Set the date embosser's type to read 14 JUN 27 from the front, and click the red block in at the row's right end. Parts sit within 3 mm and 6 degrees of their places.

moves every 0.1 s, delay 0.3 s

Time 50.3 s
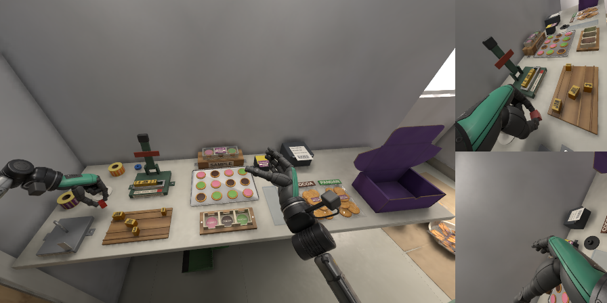C539 R524581339425483564563509577096t515488623i521606624m504606625r487607622l472604602e574605213 L390629340518598486443499418005t515468624i516440625m507456567r490460559l479460553e386573249

L523501515500484500500m500499498r499499499l500499499
L522500515500484499500
L522500515501484499500
L522501515501484500500r500498499
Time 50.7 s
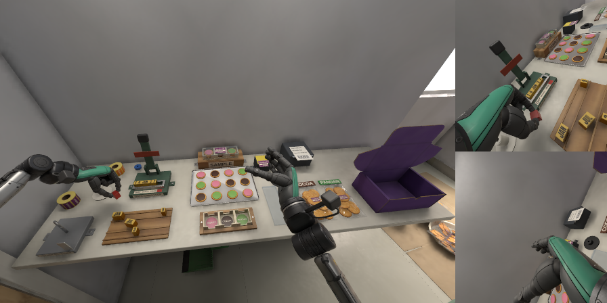C539 R524581339425483564563509577096t515488623i521606624m504606625r487607622l472604602e574605213 L400628348519598491462499407005t515468624i516440625m507456564r490459557l478459551e387575248

L523501514500484500500
L523500515500484500500
L525500517501484500500
L527500519501485500500
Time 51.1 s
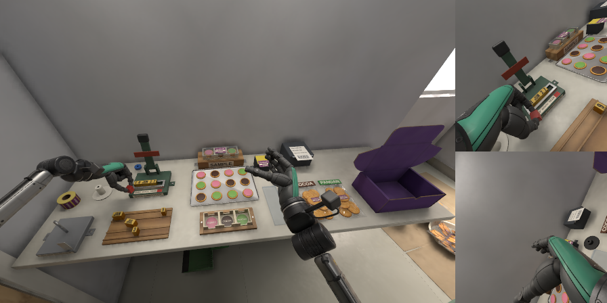C539 R524581339425483564563509577096t515488623i521606624m504606625r487607622l472604602e574605213 L409628354521598496484499401005t515468624i516440625m507455563r490457556l478458551e389577249

L530500520500487500500
L528501519500490500500e517505518
L524501517500494500500
L516500511
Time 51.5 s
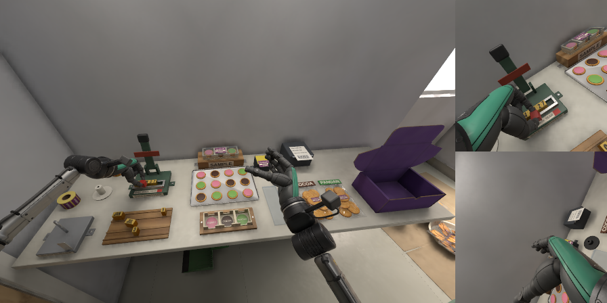C539 R524581339425483564563509577096t515488623i521606624m504606625r487607622l472604602e574605213 L420629361522598501506500400005t515468624i516440625m507455563r490457556l478458551e395581255

L508500505
L502499501501500500500
hold
hold
